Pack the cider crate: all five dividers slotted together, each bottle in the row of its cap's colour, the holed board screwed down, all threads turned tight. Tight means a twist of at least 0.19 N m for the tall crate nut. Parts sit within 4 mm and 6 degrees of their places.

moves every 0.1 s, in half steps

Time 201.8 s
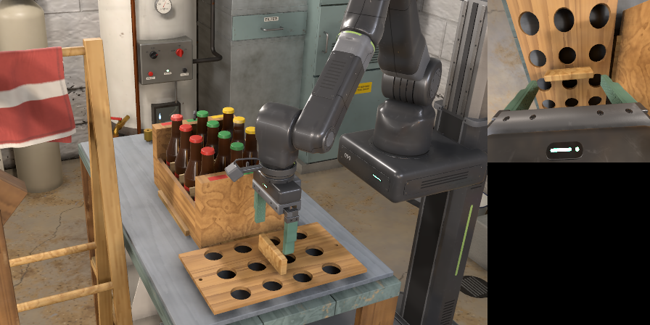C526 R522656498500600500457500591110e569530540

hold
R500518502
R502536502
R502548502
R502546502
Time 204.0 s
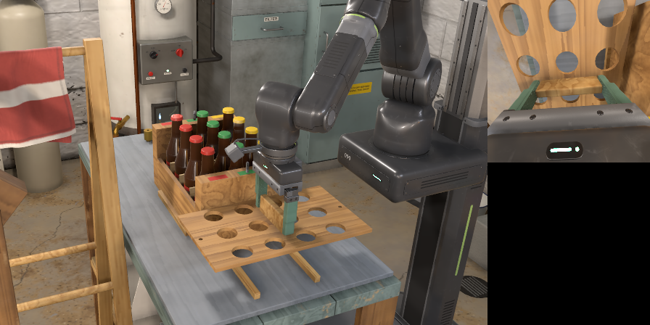C526 R522644498500600500457500590100e573524546

R497386510500494500500
R491396521500486500500
R483410536500476500500
R478438550500468500500
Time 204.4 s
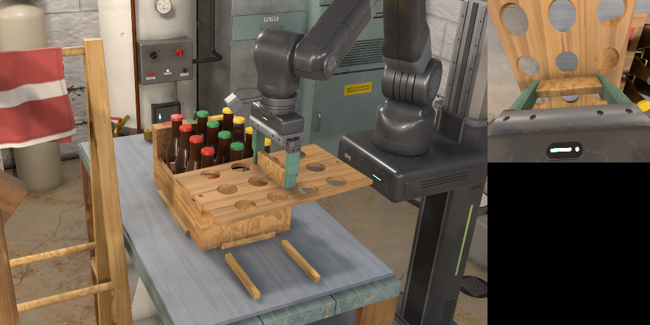C526 R520622502500600500447500585100e578515557

R477466556500464500500
R477482558500462500500
R477484558500462502500
R475484557500462502500
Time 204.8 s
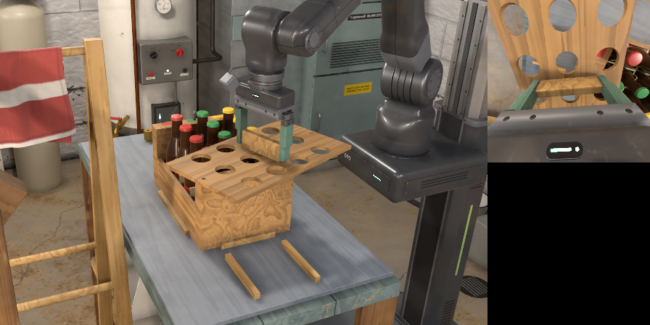C526 R515616514500600500426500567100e578512565

R475484557500462500500
R475484555500462500500
R477484556500462500500
R477484558502462500500
